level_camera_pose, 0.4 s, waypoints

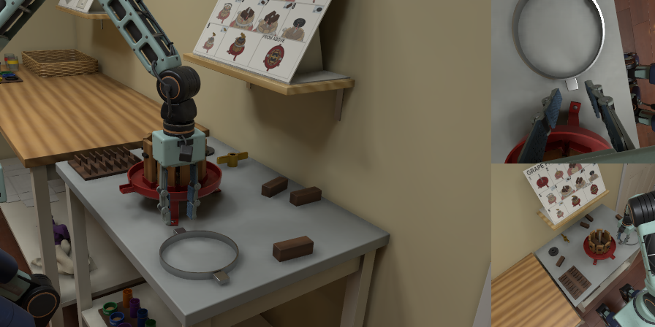R -120 489 928, 0 100 1, -85 0 -53, 47. Base. Camera 550, 2 37 93, 100 -5 0
R470622482500600501415500447047 B500500500

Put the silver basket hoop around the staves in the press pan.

R470631482500600500415500447047
